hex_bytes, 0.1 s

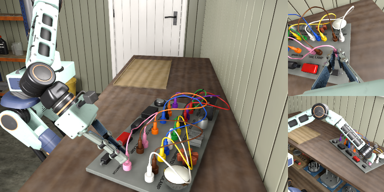R -61 384 486, 69 72 -7, -11 0 -99, 10. Base. Camera 446, 0 40 91, 100 0 0

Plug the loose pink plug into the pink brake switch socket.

7DC7F58277FA7E1801FFF800800800
